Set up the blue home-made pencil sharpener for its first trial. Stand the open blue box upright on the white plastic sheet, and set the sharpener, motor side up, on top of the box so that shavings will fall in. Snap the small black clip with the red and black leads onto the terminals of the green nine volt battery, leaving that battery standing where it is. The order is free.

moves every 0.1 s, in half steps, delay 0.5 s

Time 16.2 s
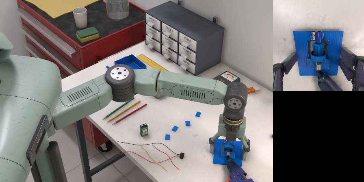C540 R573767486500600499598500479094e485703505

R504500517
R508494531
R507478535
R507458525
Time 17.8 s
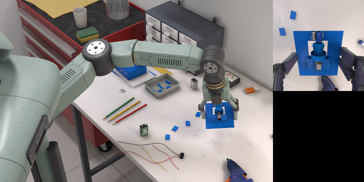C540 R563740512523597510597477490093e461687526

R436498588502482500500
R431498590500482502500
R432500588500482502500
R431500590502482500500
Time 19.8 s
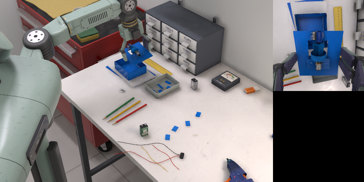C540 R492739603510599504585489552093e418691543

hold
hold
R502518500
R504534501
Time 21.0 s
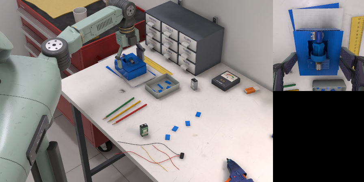C540 R488755609505600494583499556093e427700543

R500502500500500500509
R500500500500500502510
R500498500498500502507
R500496500498500500512
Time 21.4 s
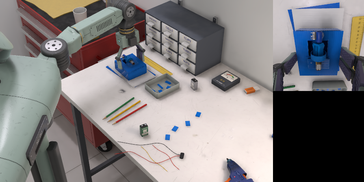C540 R488756609505600495583499556093e426701543

hold
hold
hold
hold
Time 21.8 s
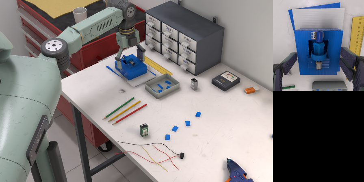C540 R488756609504600494583500556101e427701543

hold
R500468498
R503438494502502498497
R509432479511512495500
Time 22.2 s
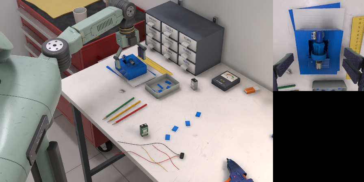C540 R488756609505600494583500556108e427700543

R515446462519522493492
R520466444525532491500
R526480431529538492500
R531486417531546492495
R534488410529550496500e444488494
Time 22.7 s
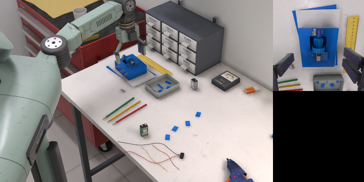C540 R489746607506600497585496553105e424695543

R536490402524554499492
R538492396520556503500
R538496398513556506491
R538498396511556510500
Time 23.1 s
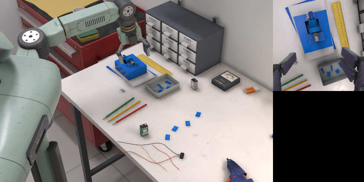C540 R495740592514598517595483525096e406689543

R539500394509556511491
R539500394507556511500
R541500391505558511491
R541500391505558511500
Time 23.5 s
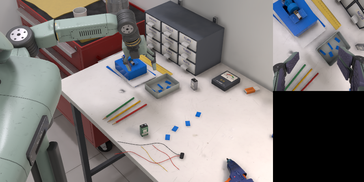C540 R503738571521595525597483483085e401686542

R539500392505558509491
R539502392507558509500
R539504394507558511491
R539506392504558513500
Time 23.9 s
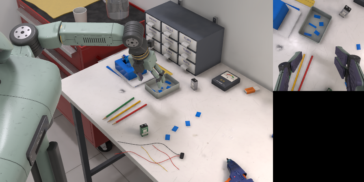C540 R511738548523595522582493444073e407684541

R537510392502558514491
R537514394502558516500
R537520394499558522491
R534526398496556528500
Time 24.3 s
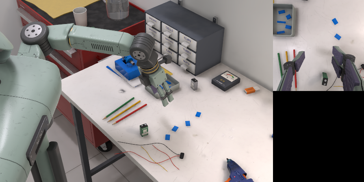C540 R520738525524596517551502414061e418682541

R533534404492554527494
R527542421493546523500
R517554446494532515500
R508566473497514508500e531544494
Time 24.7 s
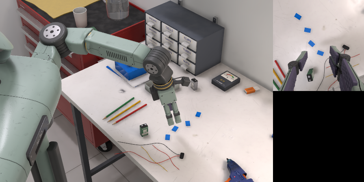C540 R528741503517598509510507401049e436683537

R503556492498504502500
R502528498
hold
hold
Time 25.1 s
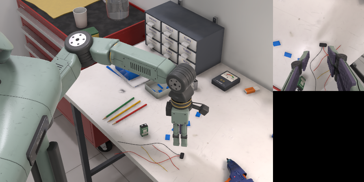C540 R534750486501600501475501403043e455689530

hold
hold
R498518502
R496536501500502500500
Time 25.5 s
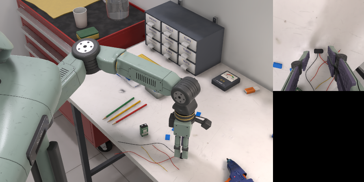C540 R534758484500600500473500404043e457694530

R498538500
R500524500
R500510500
hold
hold
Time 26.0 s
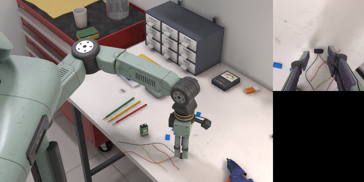C540 R534760485500600500474500404043e456696531

hold
R498500498500500500473
hold
hold
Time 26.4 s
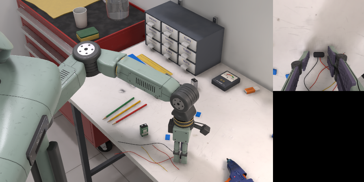C540 R534765485500600500473500404043e456697531

hold
hold
hold
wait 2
R500496500
